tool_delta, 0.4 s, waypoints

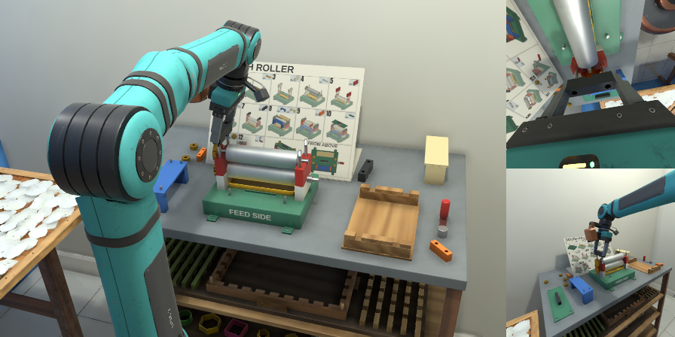R -105 545 1125, -25 97 8, -32 0 -95, 79. Base. Camera 737, -3 50 86, 100 5 0

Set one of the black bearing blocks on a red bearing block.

R503500510500500500490 B500500500
